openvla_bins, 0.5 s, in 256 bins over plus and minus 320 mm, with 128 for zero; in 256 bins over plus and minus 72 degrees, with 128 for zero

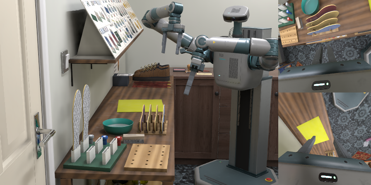R 185 -242 2509, -13 99 3, 86 12 -50, 81. L 234 -1 2085, -31 95 -5, 10 8 99, 19. Base. Camera 1446, -1 -98 -22

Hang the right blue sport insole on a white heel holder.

128 128 128 128 128 128 161 111 129 146 94 185 106 38 128 128 128
